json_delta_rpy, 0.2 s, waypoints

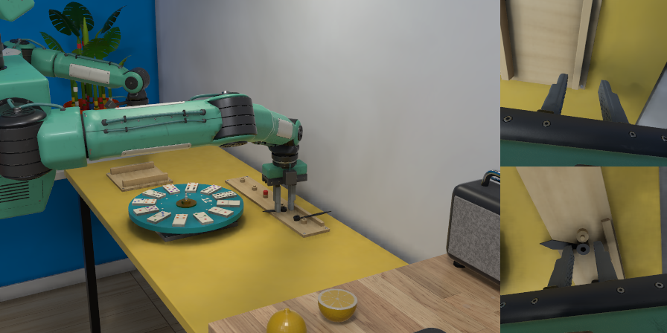R 740 -92 783, 1 0 -100, 99 -14 1, 27. L 514 418 844, 0 0 -100, 2 100 0, 42. Base. Camera -94 -1458 1461, 44 83 -33, 88 -47 0

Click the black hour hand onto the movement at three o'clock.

{"right": {"position": {"x": -0.2, "y": 0.5, "z": -0.2}}, "left": {"position": {"x": 0.0, "y": 0.1, "z": -0.1}}}
